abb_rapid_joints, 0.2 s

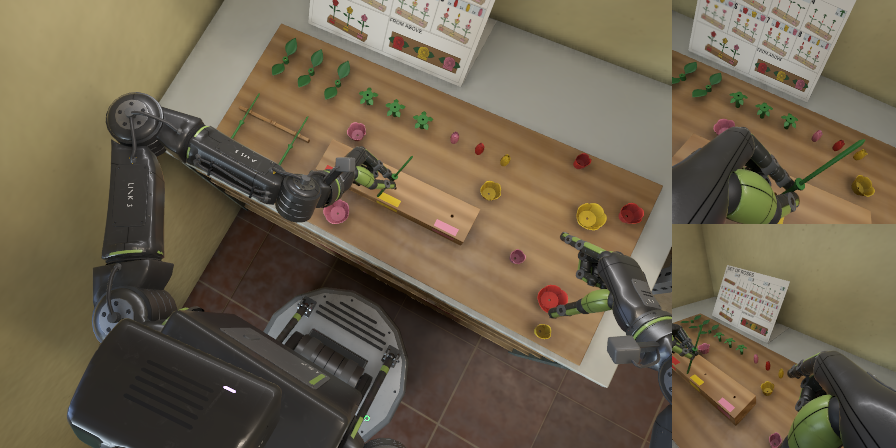R joints 83 88 -66 107 122 -62 9, 419 -318 277, -9 53 -84, 95 30 8, 72, tips 15 -12 123, 16 105 124, 6 44 74, -10 40 66, -22 39 60. L joints 92 37 -102 126 38 -67 158, 470 9 147, 24 -72 -65, -81 -51 28, 0, tips 14 -35 125, 17 -51 125, 6 -44 69, -10 -41 62, -21 -40 56. Torso joints 379. Base. Camera 231 -142 1017, 12 22 -97, 49 -86 -14
T_ROB_R: MoveAbsJ [82.8,88.1,-65.7,106.7,121.7,-62.3,8.8], vmax, fine, tool0;
T_ROB_R: g_MoveTo 71.8;
T_ROB_R: Set_thumb [15.1,-12.3,123.0];
T_ROB_R: Set_index [15.6,105.5,123.8];
T_ROB_R: Set_middle [5.9,43.6,74.3];
T_ROB_R: Set_ring [-10.2,40.5,65.9];
T_ROB_R: Set_little [-21.6,39.1,59.8];
T_ROB_L: MoveAbsJ [92.3,36.6,-102.0,125.6,38.1,-67.1,158.1], vmax, fine, tool0;
T_ROB_L: g_MoveTo 0.0;
T_ROB_L: Set_thumb [14.4,-35.2,124.8];
T_ROB_L: Set_index [16.6,-51.2,125.4];
T_ROB_L: Set_middle [6.1,-43.7,69.5];
T_ROB_L: Set_ring [-9.7,-40.8,61.8];
T_ROB_L: Set_little [-21.3,-40.3,56.0];
Set_torso [379.4];
Set_base [0.0,0.0,0.0];

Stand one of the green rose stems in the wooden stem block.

T_ROB_R: MoveAbsJ [82.8,88.1,-65.6,106.7,121.7,-62.4,8.9], vmax, fine, tool0;
T_ROB_R: g_MoveTo 71.7;
T_ROB_R: Set_thumb [14.9,-12.0,123.1];
T_ROB_R: Set_index [15.8,105.6,124.2];
T_ROB_R: Set_middle [5.9,43.6,74.2];
T_ROB_R: Set_ring [-10.2,39.8,66.0];
T_ROB_R: Set_little [-20.8,38.7,59.4];
T_ROB_L: MoveAbsJ [81.2,33.0,-94.6,124.1,24.9,-67.8,156.1], vmax, fine, tool0;
T_ROB_L: g_MoveTo 0.4;
T_ROB_L: Set_thumb [15.1,-41.4,123.4];
T_ROB_L: Set_index [17.3,-49.3,124.1];
T_ROB_L: Set_middle [6.1,-43.7,69.4];
T_ROB_L: Set_ring [-9.8,-41.0,62.4];
T_ROB_L: Set_little [-21.0,-40.3,56.0];
Set_base [-0.1,0.2,0.0];
